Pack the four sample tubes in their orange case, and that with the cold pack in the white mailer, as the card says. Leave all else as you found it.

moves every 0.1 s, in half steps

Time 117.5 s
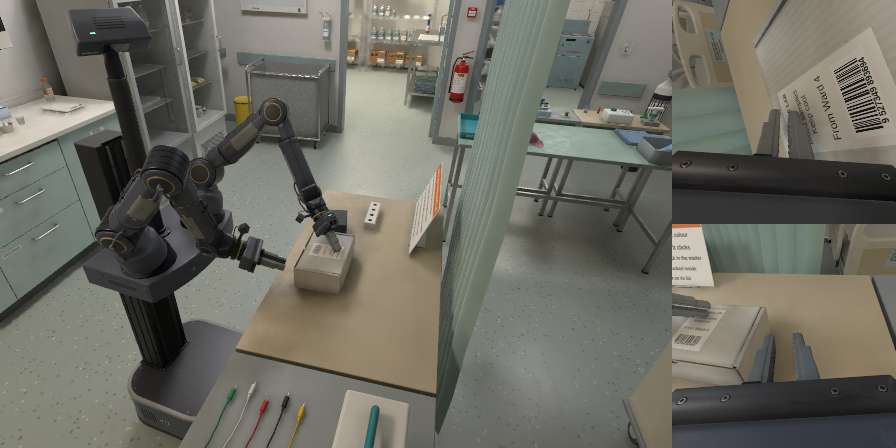C533 R466696492593537500500500400018e404603462 L507713534545560434462580546009e449610597

L496484502
L496482502
hold
hold
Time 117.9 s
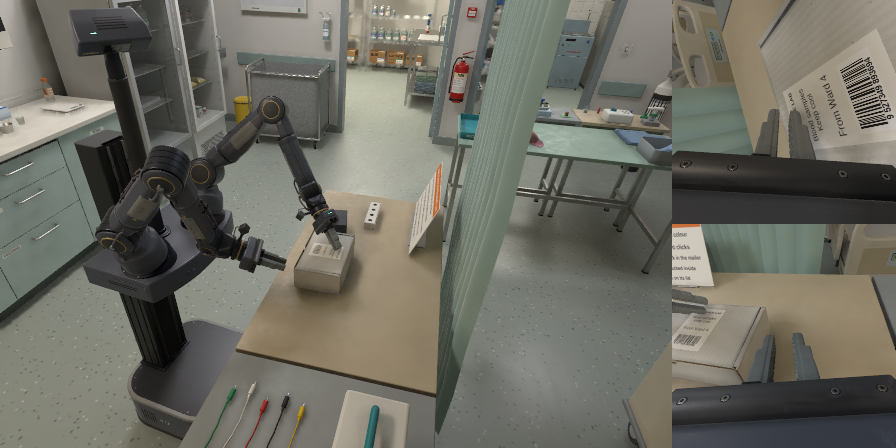C533 R466696492593537500500500400018e404603462 L507711534545560434461580546010e447609598

hold
L494470501
L486440502500500500540
L464414503500500500540
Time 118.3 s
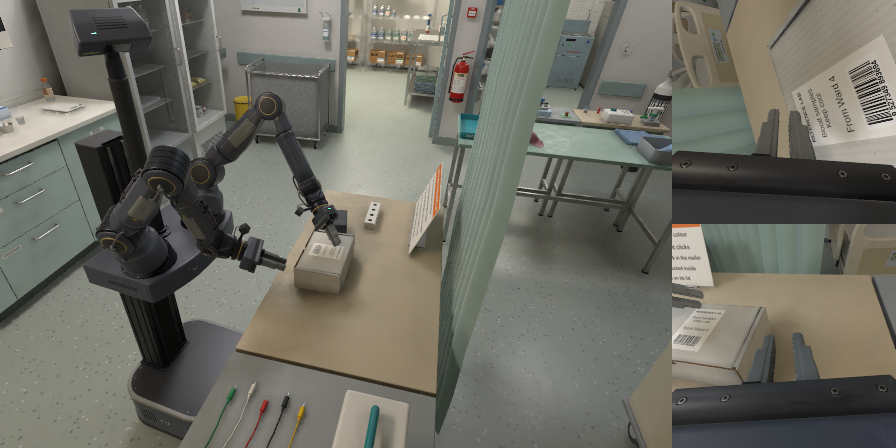C533 R466696492593537500500500400018e404603462 L506704534545560434461580546010e443604599

L446406507500500500540
L444414508500500500540
L454436506500500500536
L475466503
